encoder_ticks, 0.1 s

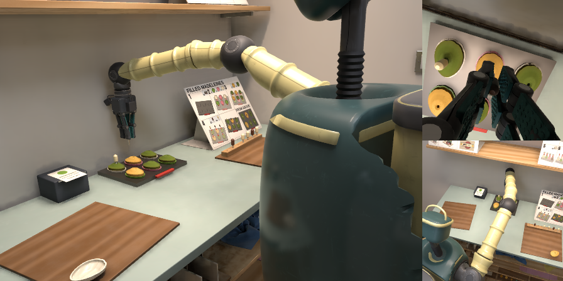R joints 116 0 39 46 -35 -79 13, 983 -2 135, 0 0 -100, 24 -97 0, 10. Torso joints 529. Base. Camera -312 592 514, 76 -58 -29, -62 -78 -5
3369,2048,2488,2567,1649,1149,2197,10,529,0,0,2048

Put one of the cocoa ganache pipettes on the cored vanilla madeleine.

3372,2054,2493,2583,1642,1157,2204,8,529,0,0,2048
